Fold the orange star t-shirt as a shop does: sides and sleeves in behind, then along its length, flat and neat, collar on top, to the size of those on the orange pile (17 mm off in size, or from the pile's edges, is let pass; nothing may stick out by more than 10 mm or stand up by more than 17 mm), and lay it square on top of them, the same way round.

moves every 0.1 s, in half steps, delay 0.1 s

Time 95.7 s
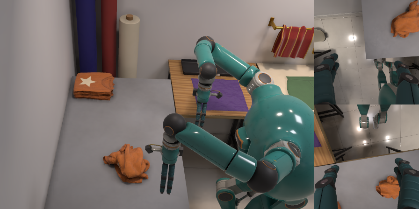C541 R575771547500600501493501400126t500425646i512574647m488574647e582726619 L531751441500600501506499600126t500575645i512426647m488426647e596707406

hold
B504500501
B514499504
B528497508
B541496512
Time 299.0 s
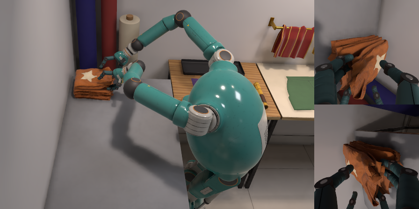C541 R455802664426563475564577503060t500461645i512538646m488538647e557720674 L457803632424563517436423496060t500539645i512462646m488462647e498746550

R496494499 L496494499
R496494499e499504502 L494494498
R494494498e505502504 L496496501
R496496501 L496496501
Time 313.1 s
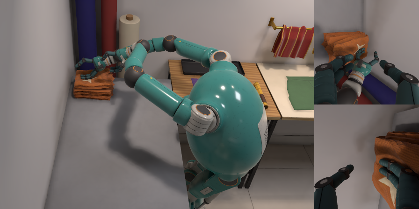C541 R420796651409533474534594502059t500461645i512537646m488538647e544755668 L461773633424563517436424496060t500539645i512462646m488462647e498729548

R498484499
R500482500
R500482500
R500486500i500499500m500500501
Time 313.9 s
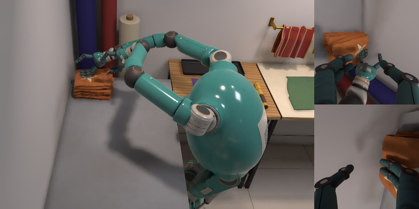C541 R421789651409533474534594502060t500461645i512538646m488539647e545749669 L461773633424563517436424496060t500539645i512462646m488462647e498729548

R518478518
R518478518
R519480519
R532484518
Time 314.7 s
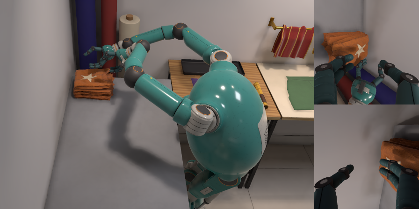C541 R434782660409533475534594501060t500461645i512538646m488538647e558741680 L461773633424563517436424496060t500539645i512462646m488462647e498729548

R549498517
R530496511
hold
hold
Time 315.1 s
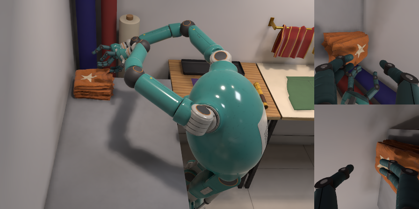C541 R444781663409533475534594501060t500461645i512538646m488538647e567740685 L461773633424563517436423496060t500539645i512462646m488462647e498729548

R498502499
hold
hold
R476506482 L491502483502504507500
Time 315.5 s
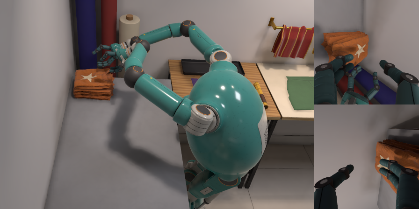C541 R443781663409533474534594501060t500461645i512538646m488538647e567740685 L461773633424563517436424496060t500539645i512462646m488462647e498729548

R451512462 L480506463503506511500
R439514452 L475510453504506514500
R439512452 L476508455504508514500
R443512455 L477508458504508514500
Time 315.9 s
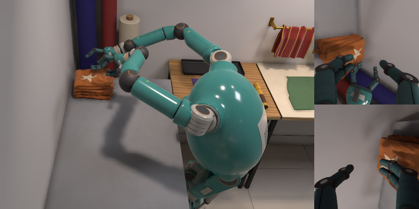C541 R433784655409533474534594502060t500461645i512538646m488538647e558742680 L457774625420556522442418497060t500539645i512462646m488462647e494729540

R444514458 L477506458504508514500
R443514455 L478508456504508514500
R448514457 L479506460505506512500
R468516474 L487504475502504507500
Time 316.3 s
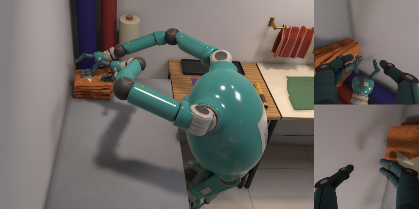C541 R420786645409533474534594502060t500461645i512538646m488538647e546745670 L452775616416546528451413498060t500539645i512462646m488462647e488730529

R490522493 Le499494491
R501524504
R501522502
R500524500
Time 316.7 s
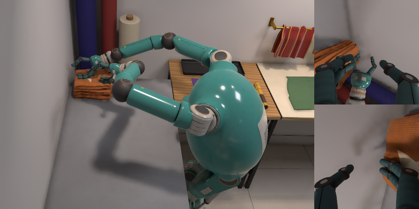C541 R418791644409533474534594501060t500461645i512538646m488538647e542750665 L451775614415544530453412498060t500539645i512462646m488462647e487729525

R501524498
R502524501
R500520500
R500514500
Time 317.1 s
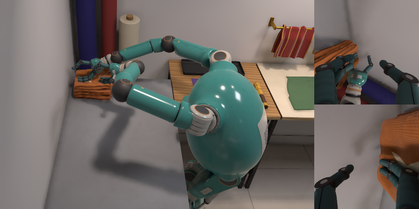C541 R418796644409533474534594502060t500461645i512538646m488538647e542754665 L451775614415544529453412498060t500539645i512462646m488462647e487729525

R500502500
R500482500i500501501
R500462500
R500452500
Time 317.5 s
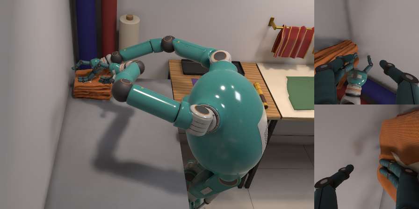C541 R418794643409533474534594502060t500461645i512538647m488538647e542754665 L451775614415545529453412498060t500539645i512462646m488462647e487729525

R504456501
R527472506
R554490515
R568496519
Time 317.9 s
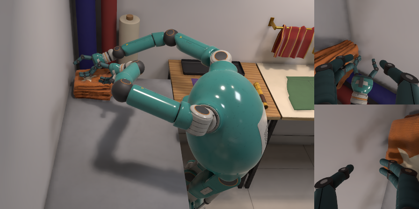C541 R422787644409533475534594502060t500461645i512538647m488538647e544746668 L451775614415545530453412498060t500539645i512462646m488462647e487729525

R564500516
R541510508
R514520502
R500524500
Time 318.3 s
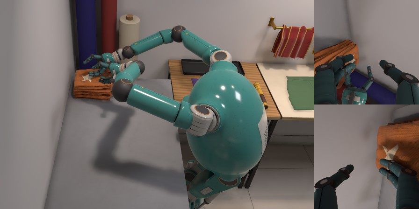C541 R433788647409533475534594502060t500461645i512538647m488538647e555745678 L451775614415544530453412498060t500539645i512462646m488462647e487729525

R498524499
R500522500
R500522500
R500524500
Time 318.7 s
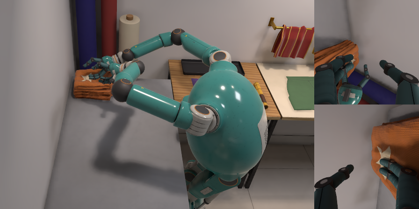C541 R433793647409533474534594502060t500461645i512538647m488538647e555750678 L451775614415545529453412498060t500539645i512462646m488462647e487729525

R500522500
R500514500i500500499
R500504500
R500484500
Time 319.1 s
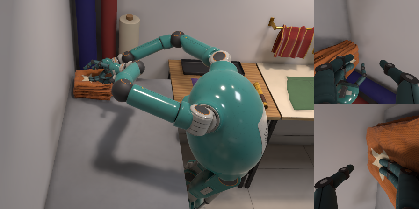C541 R433797647409533474534594502059t500461645i512537647m488538647e555753677 L451775614415544529453412498060t500539645i512462646m488462647e487729525

R498464499
R498452499m500501500
R504454501
R529470502
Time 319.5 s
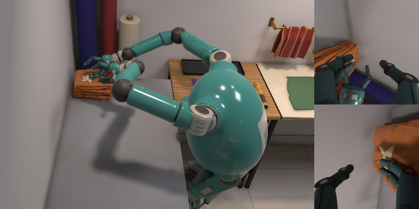C541 R433789647409533474534594502060t500461645i512538646m488538647e555747678 L451775614415544529453412498060t500539645i512462646m488462647e487729525

R554490502
R568500504
R564500503
R539508502
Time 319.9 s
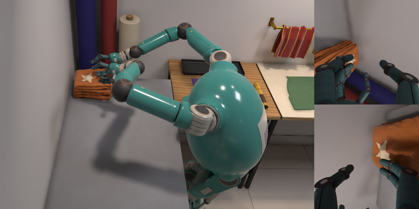C541 R445787648409534475534594501060t500461645i512538646m488538647e563743683 L451775614415544530453412498060t500539645i512462646m488462647e487729525

R513518500
R500524500
R498524501
R500524500
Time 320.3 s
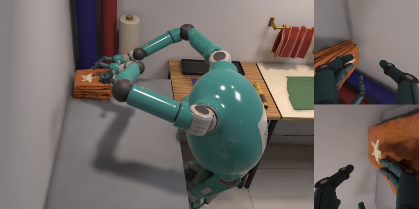C541 R448791648409534475534594502060t500461645i512538646m488538647e567745686 L451775614415545529453412498060t500539645i512462646m488462647e487729525

R500522500
R500524500
R500522500
R500514500
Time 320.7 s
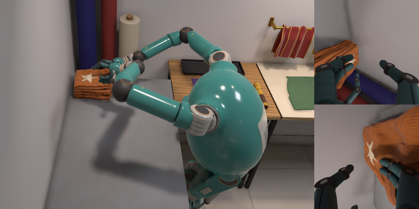C541 R448796648409534474534594502060t500461645i512538646m488538647e567750686 L451775614415545529453412498060t500539645i512462646m488462647e487729525

R500502500i500501501
R500482500
R500464500
R500454500
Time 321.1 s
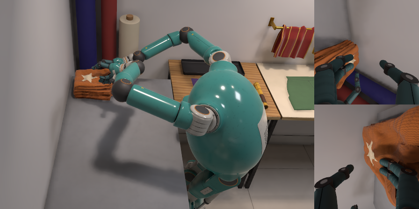C541 R448794648409534474534594502060t500461645i512538647m488538647e567750686 L451775614415545529453412498060t500539645i512462646m488462647e487729525

R498456499
R498472499
R500490500
hold
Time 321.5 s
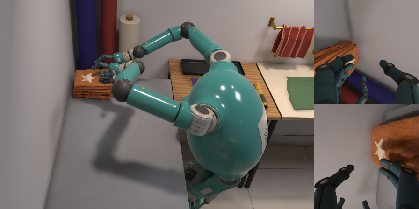C541 R448787648409534474534594502060t500461645i512539647m488538647e567742686 L451775614415544529453412498060t500539645i512462646m488462647e487729525

hold
hold
R476500511 L476510516501500504500
R452500521 L451520531500500506500
R442502524 L441526536500500506500
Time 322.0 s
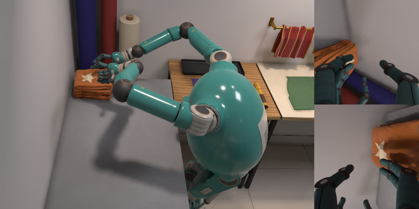C541 R445786649409533474534594502060t500461645i512539647m488538647e566742685 L447777616415543529455411498060t500539645i512462646m488462647e487731526

R440500524 L442524539500500508500
R442498524 L445524537500500508500e513528540
R444498525 L445524537500500508500e516528543
R444500525 L443524537500500508500
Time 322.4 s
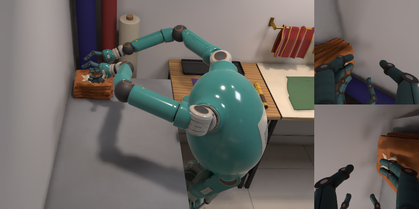C541 R432786655409533474534594502060t500461645i512539647m488538647e556745679 L434782624412538529460409498060t500539645i512462646m488462647e489737534

R444504525 L443530535500500506500
R444500525e447512448 L443526535500502506500e527528554
R447502523e445514441 L448526534498502506500e538524562
R468506515e466518460 L468520522e530518545
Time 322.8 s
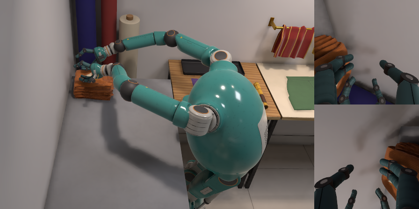C541 R419786660409533474534594502060t500461645i512539647m488538647e546748669 L422787632410534529464407498060t500539645i512462646m488462647e494745545

R489518507e488520484 L491522508501500502500e514512521
R501520504e499516498 L500516500
R501522498e499516498 L502520501500500500500
R499518502e499514498 L498518499
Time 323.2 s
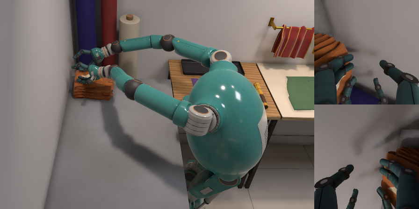C541 R417789661409533474534594502060t500461645i512539647m488538647e541752664 L420791634410532529466406498060t500539645i512462646m488462647e499748551

R499522502e499516496 L500520500e506508508
R500520500e499516496 L500520500e508504509
R502520499e499516496 L500518500e508506509
R502522501e500516494 L500520500
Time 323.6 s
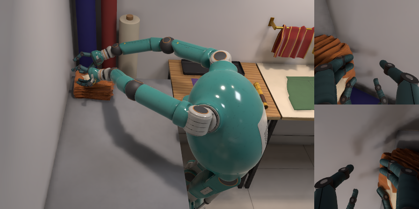C541 R417794661409533474534594502060t500461645i512538647m488538647e541755663 L419796634410532529466406498060t500539645i512462646m488462647e500750553

R500520500e498514493 L500518500
R500514500i500500499e499510496 L500512500
R500502500e500502500
R498486499e501490504 L502488501i500501500
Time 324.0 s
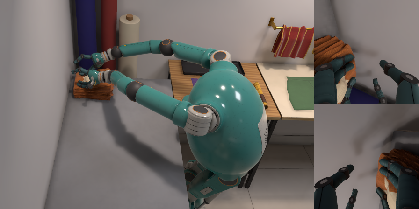C541 R417797661409533474534594502060t500461645i512538647m488538647e540758662 L419798634410532529466406498060t500539645i512462646m488462647e501752554

R498472499e501478509 L500476500
R500464500e503472509 L498466499
R500464500e503472509 L500464500
R500466500501500498500e502474507 L500468500
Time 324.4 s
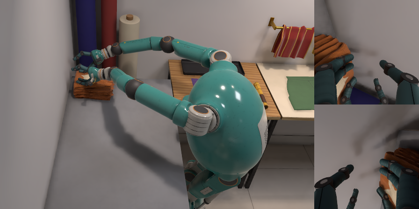C541 R416791661409533474533594502060t500461645i512538646m488538647e541754663 L419793634410532529466406498060t500539645i512462646m488462647e500749553

R504470501 L504472499i500499500
R529476502 L527478502
R557494505 L555496504
R571496507499500502500 L567498508
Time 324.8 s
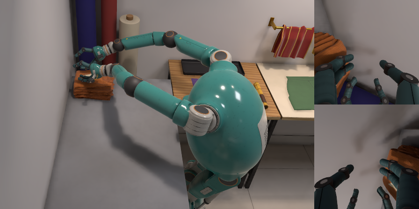C541 R421786661409534475535594502060t500461645i512538646m488538647e544748668 L424789634410532529466406498060t500539645i512462646m488462647e498743551

R570498505 L563500507
R541508502 L539508503
R513516500 L513516500
R501522498 L500522500
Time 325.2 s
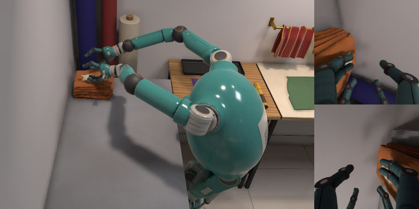C541 R432787662409533475534594501060t500461645i512538646m488538647e557746679 L434789635410532529466406498060t500539645i512462646m488462647e498740550

R498522499 L498520499
R500520500 L500518500
R500520500 L500520500
R500522500 L500520500
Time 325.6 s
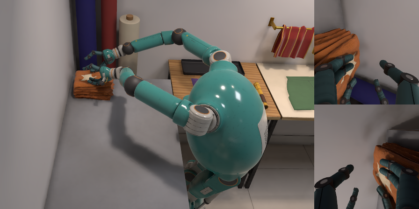C541 R432791662409533475534594502060t500461645i512538646m488538647e557750679 L434794635410532529466406498060t500539645i512462646m488462647e498743551

R500522500 L500520500e505506506
R500520500 L500518500
R500520500 L499516502
R500512500i500500501 L498512499
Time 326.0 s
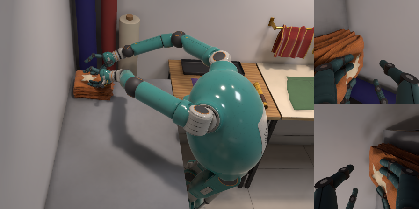C541 R432796662409533474534594502060t500461645i512538646m488538647e556754679 L434798635410532529466406498060t500539645i512462646m488462647e499745552

R500504500 L500504500
R500488500 L500488500
R500474500 L500474500
R500464500 L498468499
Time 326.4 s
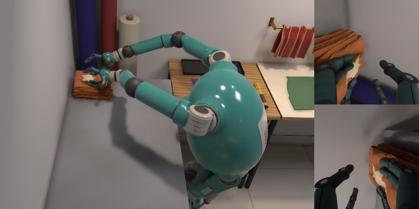C541 R432795662409533474534594502060t500461645i512538647m488538647e556754679 L434797635410532529466406498060t500539645i512462646m488462647e499745552

R498464499 L500468500
R498466499 L500468500
R504468501 L504468501
R529478502 L529480502
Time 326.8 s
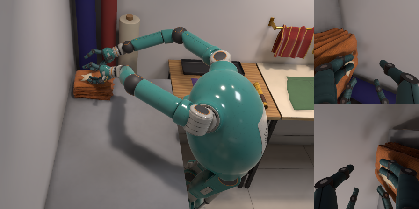C541 R432787662409533475534594501060t500461645i512538647m488538647e557748679 L434790635410532529466406498060t500539645i512462646m488462647e498741551

R552492501 L555492504
R564498503 L569496508
R560500504 L564498509e511486512
R535508502 L539508503e509494511
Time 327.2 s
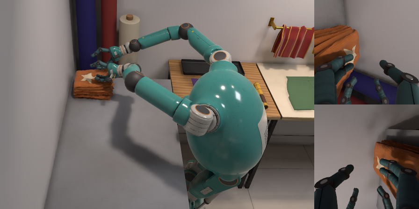C541 R444786663409533475534594501060t500461645i512538647m488538647e565744685 L446788637410532529466406498060t500539645i512462646m488462647e499737551

R512518502 L512516502e505504506
R500522500 L498522499e503512505
R498522499 L498522499
R500518500 L500520500
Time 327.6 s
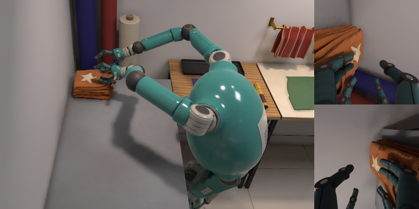C541 R446789663409533475534594501060t500461645i512538647m488538647e570746687 L449791637410532529466406498060t500539645i512462646m488462647e500737553

R502522501 L502522501
R500520500 L500520500
R500522500 L498520499
R500522500 L500520500
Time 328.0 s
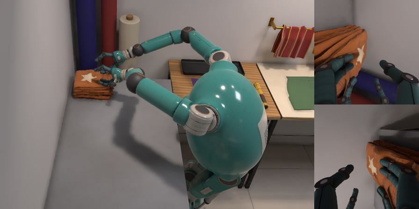C541 R447794663409534475534594501060t500461645i512538647m488538647e570750687 L449796637410532529466406498060t500539645i512462646m488462647e501740554

R500520500 L500518500
R498512499 L500512500
R500504500i500500499 L500504500
R500486500 L500488500
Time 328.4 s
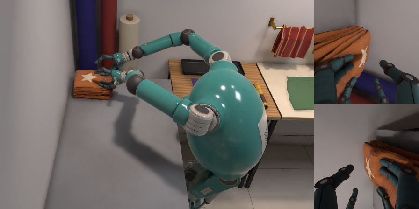C541 R446797663409533474534594502060t500461645i512538647m488538647e569754686 L449799637410532529466406498060t500539645i512462646m488462647e501743554

R500472500 L500474500
R500464500i500501500 L499466502
R500464500 L500466500
R499464502 L500466500
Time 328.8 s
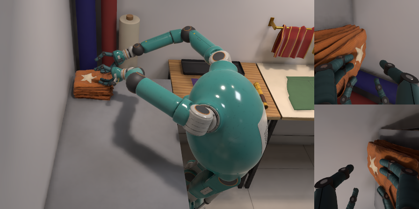C541 R447791663409533475534594501060t500461645i512538646m488538647e570749687 L449793637410532529466406498060t500539645i512462646m488462647e500740553

R498468499 L500468500
R498480499 L500480500
hold
hold
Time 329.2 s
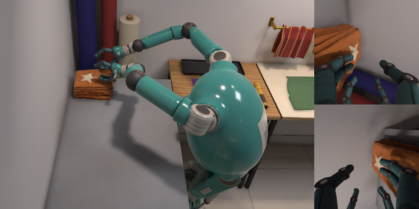C541 R446786663409533475534594501060t500461645i512538646m488538647e570743687 L449788637410532529466406498060t500539645i512462646m488462647e500736552

hold
R509484499502498494500 L507482496500498494500
R517468499502498488500 L517466493497494489500e503464497
R521458500502500486500 L520456489496492486500
R522464503500500485500 L522460490496492486500
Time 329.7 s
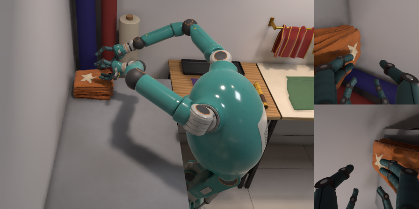C541 R448782663411537474538593502060t500461645i512538646m488538647e570736686 L451784636411536527462408498060t500539645i512462646m488462647e500732552

R520462504500500485500 L517458491498490487500
R520464504502500486500 L517460493498490487500
R520460504502500486500e501422471 L517458491496492486500
R520464504502500486500 L517462491496492486500
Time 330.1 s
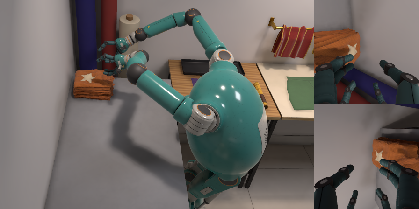C541 R453774663415546475547588502060t500461645i512538646m488538647e571719683 L455775634413546520453412497060t500539645i512462646m488462647e501725551

R512478502501500490500 L512476495
R504494501
hold
hold
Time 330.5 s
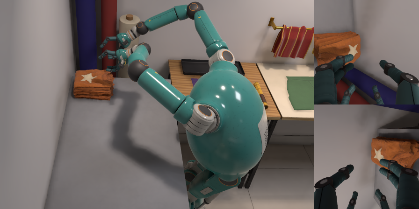C541 R456769664418552475553585503060t500461645i512538646m488538647e571709678 L458770632416552516447415497060t500539645i512462646m488462647e502722550

R516510501501500496500 L516508501501500496500
R535518500500500492500 L534518500500500492500
R544520501500500492500 L542522500501500490500
R543522503500500492500 L541522502501500490500
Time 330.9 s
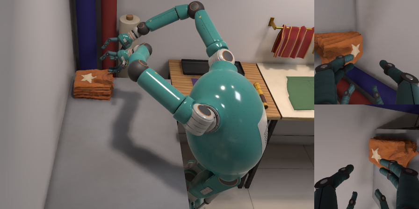C541 R459771664420554475556583503060t500461645i512538646m488538647e573708679 L461772633418554516445417497060t500539645i512462646m488462647e502722550

R541522502501500490500 L541524504501500490500
R537520503500500492500 L539522503500500492500
R522512503 L525512501499500496500
R508506500501500498500
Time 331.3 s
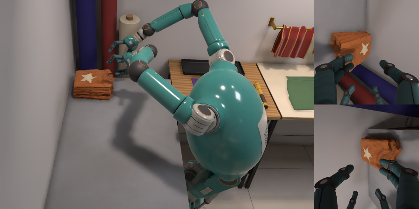C541 R468776664423559475560580503060t500461645i512538646m488538647e578706680 L470777633421560517439421496060t500539645i512462646m488462647e502723552

R500500500501500498500
hold
hold
R518512501 L516510501e506496506
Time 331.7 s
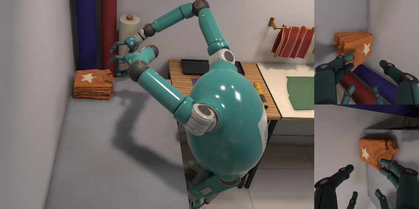C541 R469777664424560475561579503060t500461645i512538646m488538647e578705679 L471778633422560517439421497060t500539645i512462646m488462647e502723552

R535522502 L535522500
R543526503 L545528503
R544526501 L543528503
R542526500 L541526502
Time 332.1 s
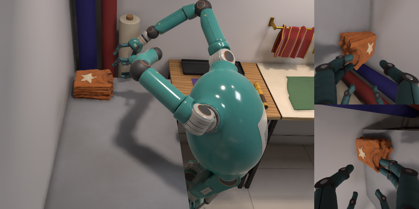C541 R475780665424560475561579503060t500461645i512538646m488538647e583707682 L478782633422560517439421497060t500539645i512462646m488462647e504724554

R537524501 L537524501
R525516501 L523516501
hold
hold
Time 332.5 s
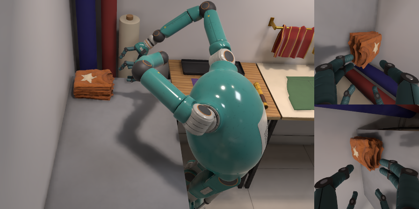C541 R483786665424560475561579503060t500461645i512538646m488538647e589710685 L485786634422560517439421497060t500539645i512462646m488462647e506726557

hold
hold
R475498499500500508500 L476498503501504509500
R451498495499500518500 L452498506503506518500
